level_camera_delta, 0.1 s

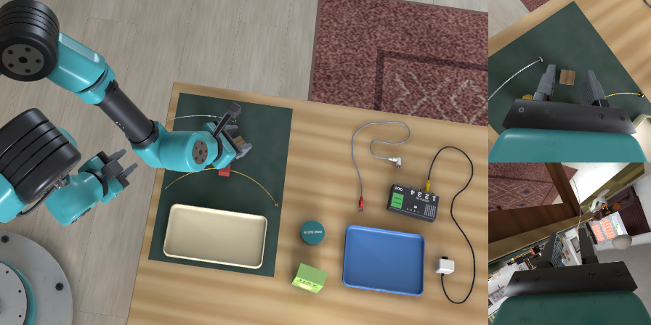R -188 1382 545, 48 55 68, -65 -30 70, 30. L 68 1365 600, 60 67 44, 59 0 -81, 45. Camera 2142, 6 93 37, 100 -6 0

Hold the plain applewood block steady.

R500500500 L502515501500500500500
